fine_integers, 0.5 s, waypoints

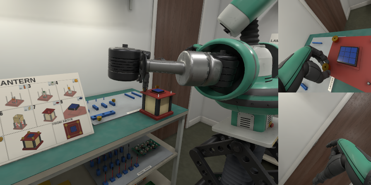R 564 -382 330, 65 0 -76, 76 -1 65, 72, tips 16 -12 123, 15 106 123, 6 44 74, -10 40 66, -21 39 59. L 495 129 159, -1 0 -100, -73 69 1, 18, tips 15 -30 124, 24 -62 125, 6 -64 125, -10 -40 60, -21 -41 54. Base. Camera -177 728 416, 74 -61 -30, -63 -78 4
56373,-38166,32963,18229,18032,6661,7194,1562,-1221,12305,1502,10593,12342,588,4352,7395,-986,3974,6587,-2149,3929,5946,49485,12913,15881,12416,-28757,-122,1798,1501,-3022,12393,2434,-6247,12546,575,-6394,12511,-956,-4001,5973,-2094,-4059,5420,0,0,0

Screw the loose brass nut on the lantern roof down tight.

56377,-38215,32981,18233,18029,6660,7099,1584,-1145,12329,1550,10517,12431,587,4351,7386,-991,3978,6584,-2127,3937,5942,49658,12893,16046,-3075,-31269,38,341,1607,-4370,12007,2316,-5610,12281,548,-5777,12261,-956,-4101,5673,-2142,-4176,5131,38,-4,1
